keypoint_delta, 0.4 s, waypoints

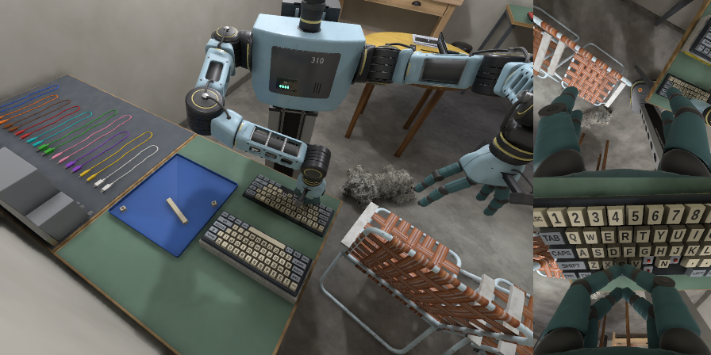R 176 642 461, 13 97 22, -86 0 51, 0, tips 18 -7 131, 19 7 131, -19 5 131, -19 -5 131. L 416 391 286, 0 100 0, -99 0 13, 112, tips 19 66 131, 19 -66 131, -19 -66 131, -19 66 131. Base. Camera 688, 4 77 64, 100 -6 0

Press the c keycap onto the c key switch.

R499489499500499501500499501t501515493i500475486m500477486r500523486 L499499500501500501501500501 B500500500
